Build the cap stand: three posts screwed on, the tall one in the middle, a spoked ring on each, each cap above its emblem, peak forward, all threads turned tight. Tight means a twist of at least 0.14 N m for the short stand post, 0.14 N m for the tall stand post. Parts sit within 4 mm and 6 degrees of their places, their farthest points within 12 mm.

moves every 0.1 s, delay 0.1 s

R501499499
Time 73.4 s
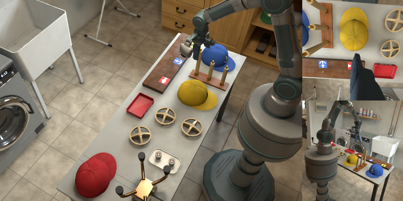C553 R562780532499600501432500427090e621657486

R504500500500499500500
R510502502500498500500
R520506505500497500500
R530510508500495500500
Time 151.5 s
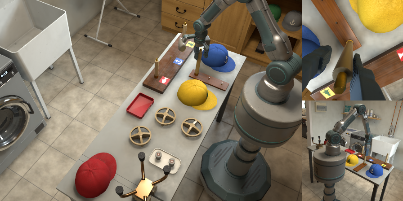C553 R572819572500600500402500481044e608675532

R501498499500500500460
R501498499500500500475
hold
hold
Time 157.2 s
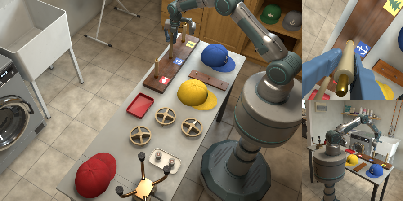C553 R536813603499600500589501454023e594700544

R494498496500563499500
R493498498500563499500
R493498500500563499500
R493498501500563500500
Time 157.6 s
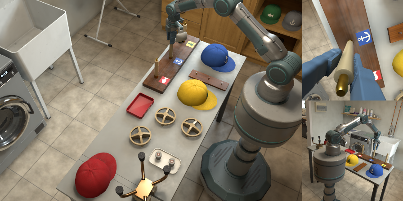C553 R533813602500600501520501402023e592701543

R494498503500563500500
R495498504500563500500
R495498506500563500500
R496498507500563500500
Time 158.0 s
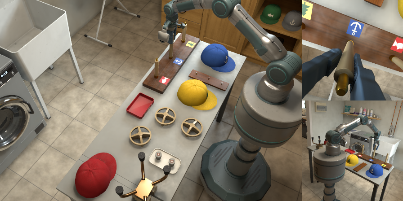C553 R531813603501600500436501423024e591704544

R498498507501563501500
R500498508501563501500
R501498508502563500500
R503498507502563499500
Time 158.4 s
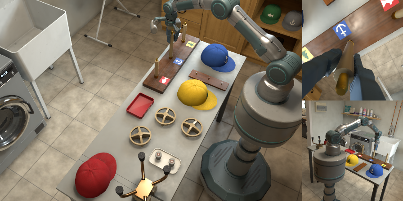C553 R531813606500600499400500502024e591707545

R504498506502563499500
R506498505501563499500
R507498503501563499500
R507498502501563499500
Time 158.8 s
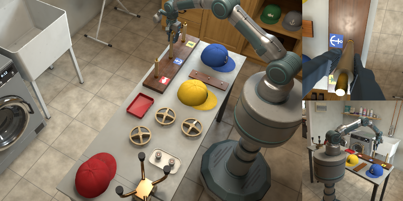C553 R533813608500600500439500580024e592706546

R507498500501563499500
R507498499501563499500
R507498497500563499500
R506498496500559499500
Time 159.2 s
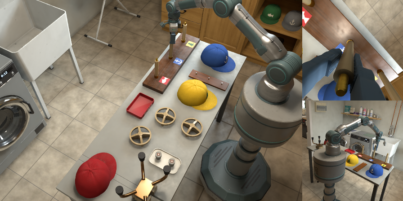C553 R536813608500600500524500597024e593704546

R504498497500538499500
R502498499500515500500
R501498500500503500500
hold
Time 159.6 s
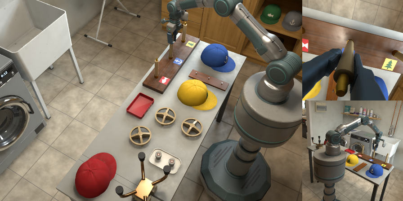C553 R536813607500600500555500584024e594703546

hold
R499498502500500500510
R497498503500496500500
R495498505500475500500
R495499504500452500500
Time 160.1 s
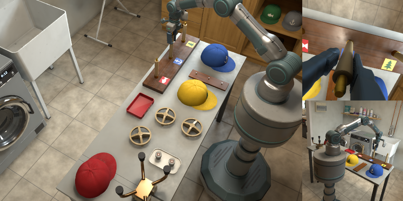C553 R535813608500600500551500586034e593705546

R494499501500440501500
R493498499500438501500
R493498496500438501500
R493499495500438501500
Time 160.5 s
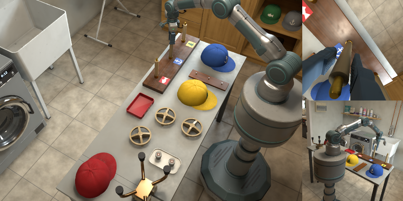C553 R533813609500600500469500595034e592707546

R495499493499438500500
R496499492499437500500
R498499491499437501500
R499499491500438501500
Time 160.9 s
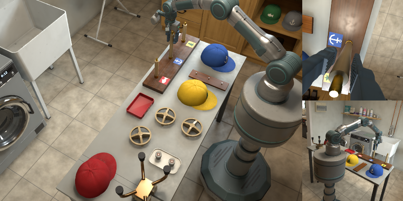C553 R530813606501600500406501535034e590707545

R501498491500438501500
R503498491499438501500
R505498492499438500500
R507499493499438500500
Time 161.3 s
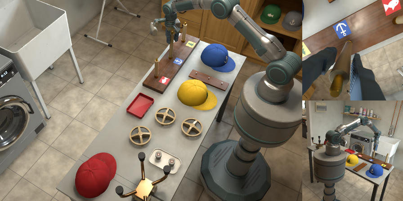C553 R530813603500600500414500450034e591704543

R507498494499437501500
R509498496499438501500
R509498498500438501500
R510499499500438500500
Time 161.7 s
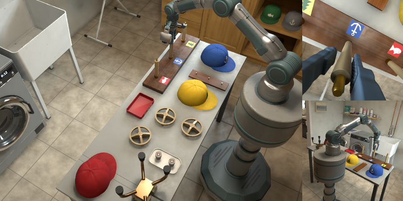C553 R533813601499600500485500401034e593700543

R509499501500437500500
R508499503500437500500
R507498505500438500500
R506498505499438500500
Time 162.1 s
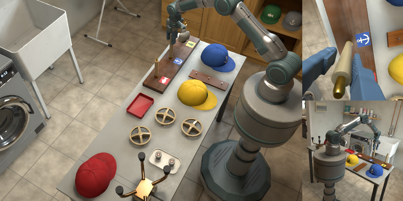C553 R536813602499600500568500427034e594700543

R504499506499438500500
R503499507500437501500
R500499507500437501500
R498498506500442501466
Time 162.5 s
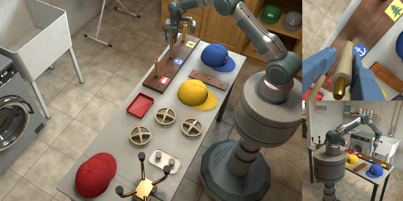C553 R538813605500600499600500507034e595701545

R497499503500463500500
R498499500501485500500
hold
R501498498500504500500
